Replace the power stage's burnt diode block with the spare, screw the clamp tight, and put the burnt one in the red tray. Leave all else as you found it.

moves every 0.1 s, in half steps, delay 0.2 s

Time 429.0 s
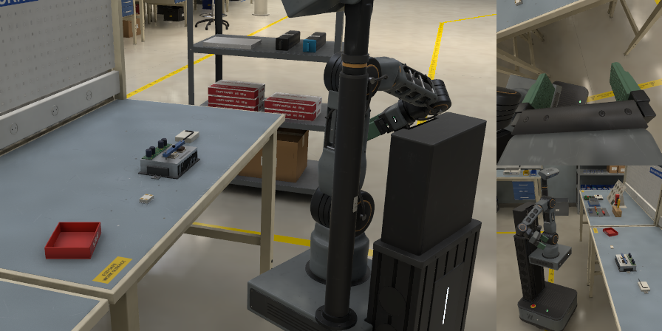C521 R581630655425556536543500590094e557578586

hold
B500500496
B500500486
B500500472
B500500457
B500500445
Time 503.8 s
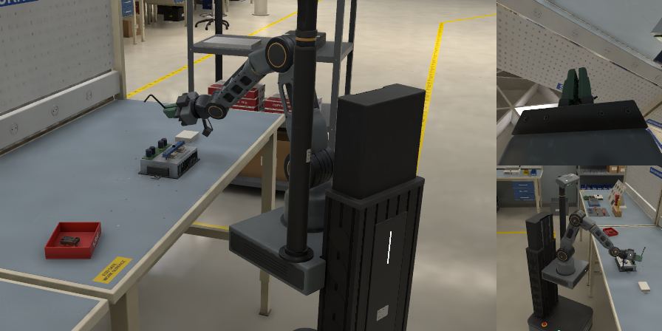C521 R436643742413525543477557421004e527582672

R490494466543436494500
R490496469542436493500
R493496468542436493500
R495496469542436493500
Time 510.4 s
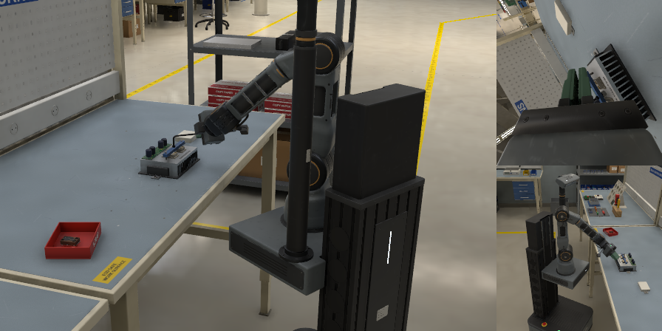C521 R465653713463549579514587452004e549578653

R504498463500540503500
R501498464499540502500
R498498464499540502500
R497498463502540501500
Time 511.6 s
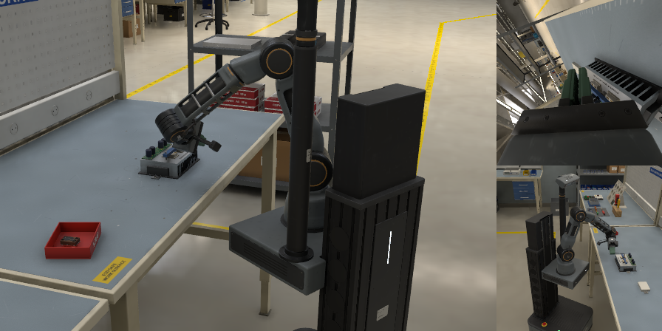C521 R465653695532550581475586456004e518582654

R472498470502540504500
R471498472502540504500
R467498474502540504500
R466498476503540502500
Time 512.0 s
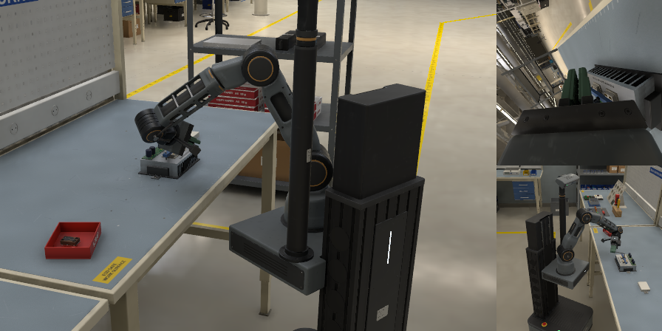C521 R461653689556550566463587467004e507587655

R471498482503530502500
hold
hold
hold
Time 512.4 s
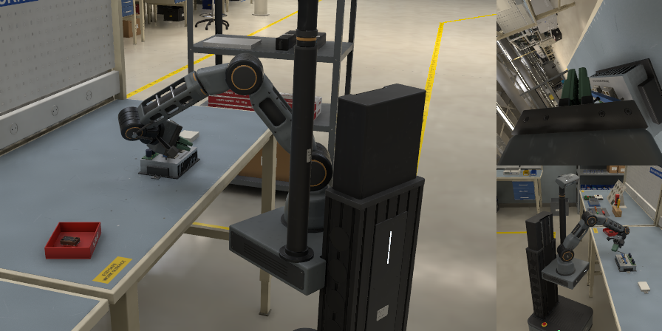C521 R457653685572549549456587478004e498593657

hold
R496498499502492504500
R499498502503484502500
R505496506502478501500
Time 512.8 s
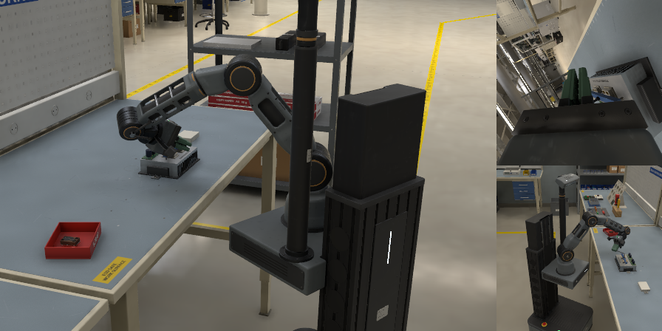C521 R457653685572549549455587478004e497594657

R507496507502478501500
R504492505
R502488501502494501500
R500486500
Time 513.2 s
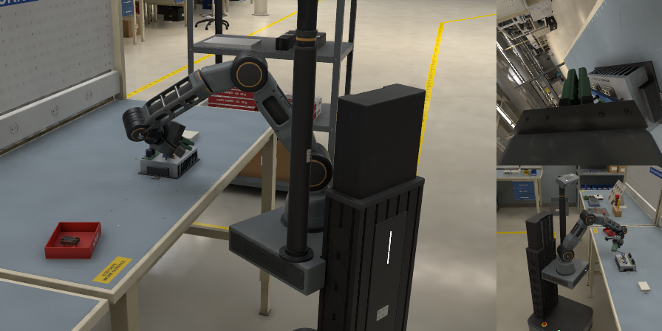C521 R458653687564550559458587472004e501591656

R503488500
R500492500
hold
hold
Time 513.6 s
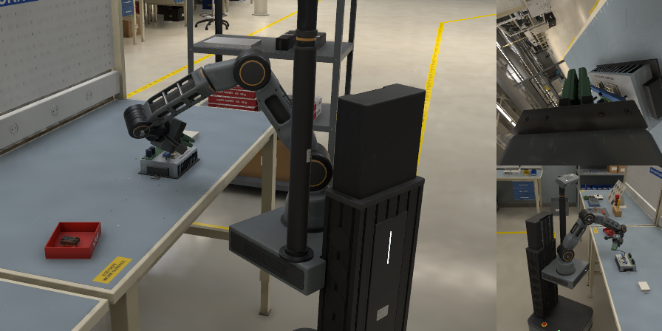C521 R459650687563550560458586472004e503590655

hold
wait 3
R498468503503498512500
R496442509509494529500
R494446525524486542500
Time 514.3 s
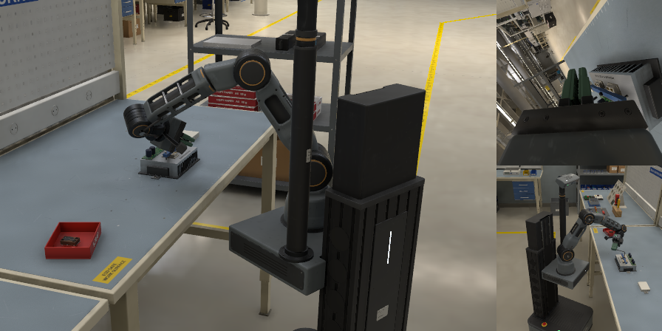C521 R458650687563550560458586473004e503589655

R490472542540480548500
R484490550544476551500
R484500553544472556500
R486504554537470558500
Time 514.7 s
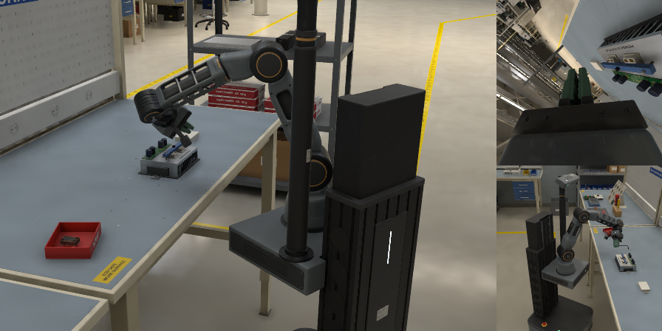C521 R457641692544553573439577481004e514584655

R485504556530468561500
R485504558522468565500
R484506560513468568500
R484508560500470569500
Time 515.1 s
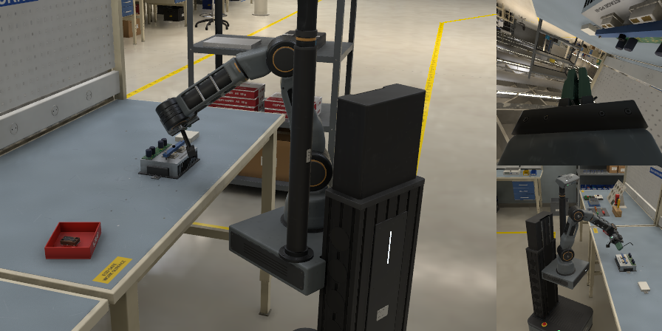C521 R454641704503539592413546484004e524580655

R484510560490472569500
R486512561478474568500
R486514564469478564500
R490514566458482559500
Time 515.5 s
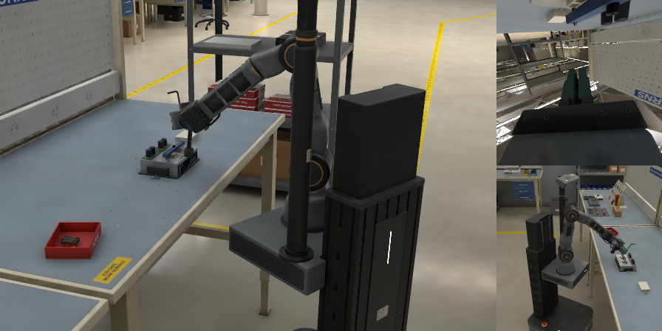C521 R450642717467532589406500466004e533579657

R490516569448486552500
R490518572441492541500
R493520576434498531500
R495520583428504518500
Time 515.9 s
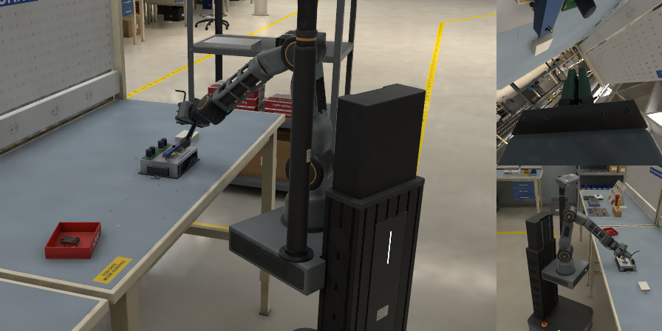C521 R448645730443539573420453463004e536578659

R493522589425510508500
R493528586429512496500
R496538578435514488500
R504562557450514481500
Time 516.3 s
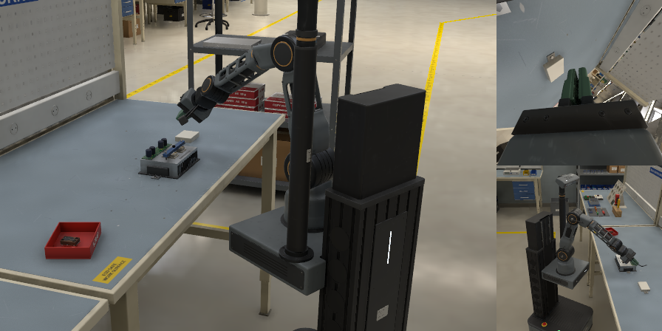C521 R446649748439563549427432496004e531580668

R504586532464512479500
R502586511478506482500
R500566503487502488500
R501544498493500493500
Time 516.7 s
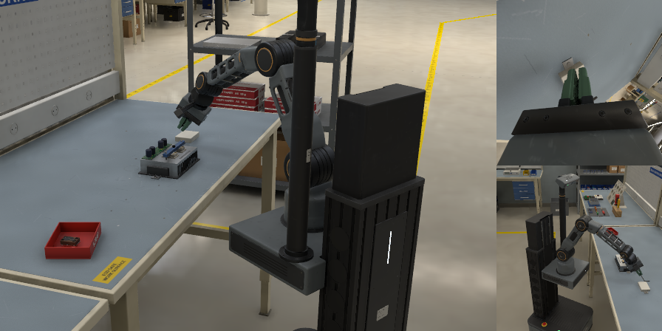C521 R446663758453583529419446524004e520587683

R501530498
R500516497498500499500
hold
hold
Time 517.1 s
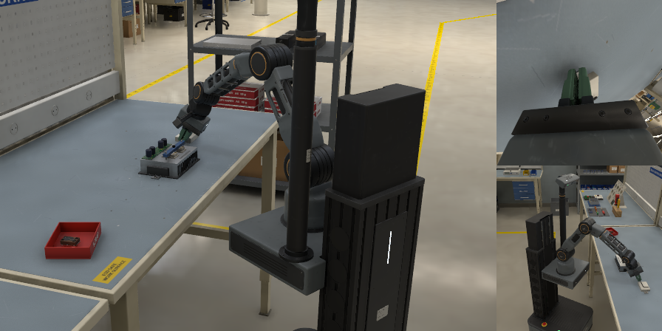C521 R446672758457587525417451526004e516591688

hold
R500500500500500500511
hold
hold
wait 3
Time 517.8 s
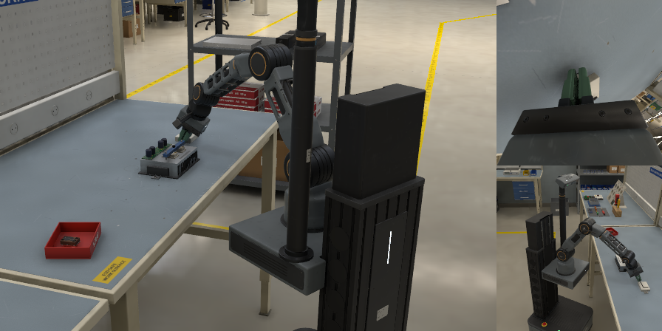C521 R446672758457587524417451527007e516591688

R504492498
R512476494
R516470492
R511480495
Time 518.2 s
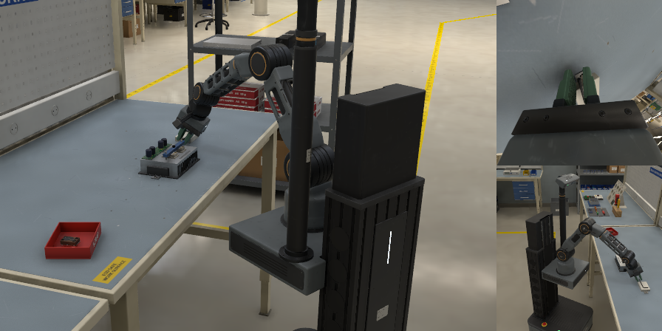C521 R446672758457587524417451527015e516591688

hold
hold
hold
R509470494500500500540
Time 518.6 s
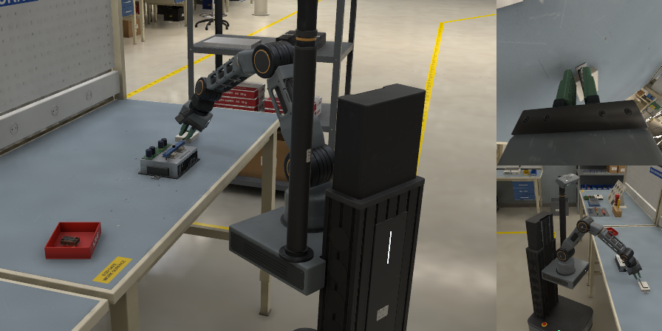C521 R448668757457587525417451527015e519589686

R520438490500500500540
R528416485500500500540
R528416485500500500540
R523430489500500500538
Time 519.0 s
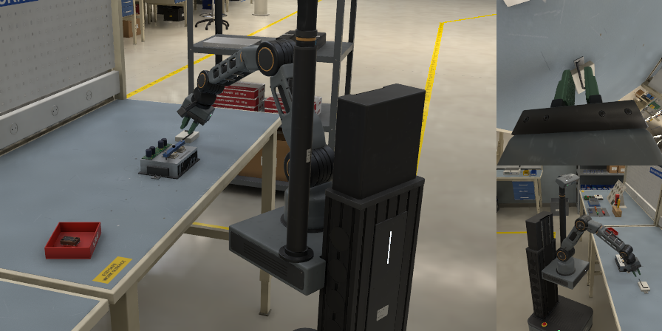C521 R450662756457587525417451526019e521587683

R516450492
R508474496
hold
hold
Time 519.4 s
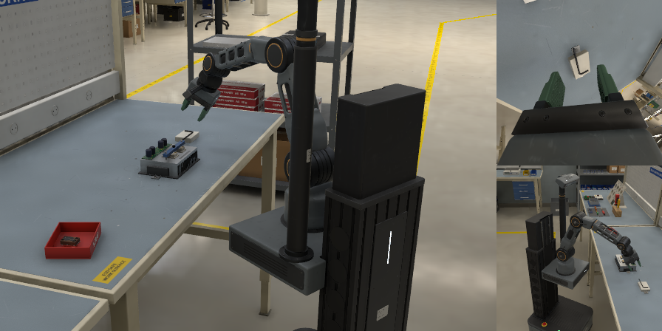C521 R455647753457587525417451526060e527583677

hold
hold
hold
hold
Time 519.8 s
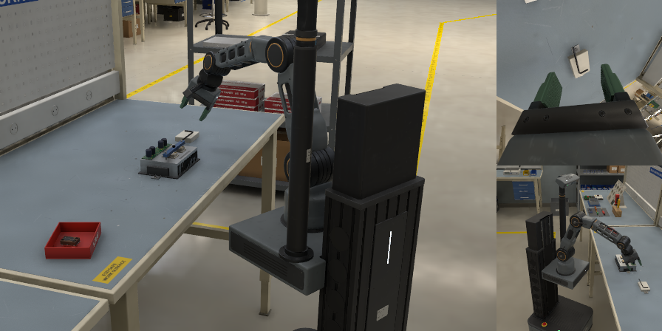C521 R455646753457587524417451526066e528583676

hold
hold
hold
hold
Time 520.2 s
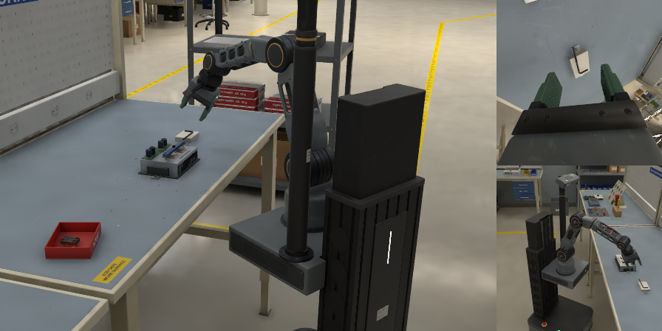C521 R455646753457587524417451526066e528583676

done
